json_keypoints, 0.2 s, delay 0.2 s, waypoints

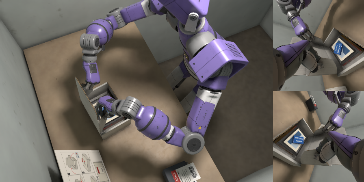R 531 -53 1000, 50 5 -86, -8 100 2, 0, tips 17 28 123, 20 41 122, 5 38 120, -13 47 122. L 515 98 1000, 50 6 -87, -15 99 -2, 0, tips 17 -27 123, 20 -42 123, 5 -37 120, -13 -46 122. Base. Camera 548 551 2092, -18 -41 -90, -91 41 0
{"right": {"points": [470.7, -59.9, 1103.2, 531.9, -63.3, 999.6, 530.3, -43.4, 999.9], "thumb": [16.8, 27.7, 123.4], "index": [20.4, 41.3, 122.2], "middle": [5.0, 38.1, 120.4], "ring": [-12.8, 47.1, 122.0]}, "left": {"points": [455.2, 91.3, 1103.8, 513.3, 108.3, 999.7, 516.3, 88.5, 1000.1], "thumb": [16.9, -27.0, 123.2], "index": [20.2, -42.0, 122.6], "middle": [5.1, -37.2, 119.9], "ring": [-12.6, -46.5, 121.7]}, "base": [0.0, 0.0, 0.000]}

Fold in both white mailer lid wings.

{"right": {"points": [421.7, -74.7, 1058.4, 504.7, -75.4, 971.2, 503.0, -55.5, 971.6], "thumb": [18.9, 64.1, 107.3], "index": [17.1, 23.1, 110.7], "middle": [5.2, 35.2, 118.5], "ring": [-12.7, 47.0, 122.0]}, "left": {"points": [404.6, 90.8, 1061.0, 484.3, 110.2, 972.8, 487.0, 90.4, 973.2], "thumb": [19.1, -64.1, 107.1], "index": [17.2, -22.0, 109.6], "middle": [5.2, -34.7, 118.2], "ring": [-12.6, -46.4, 121.7]}, "base": [0.6, 0.0, 0.000]}
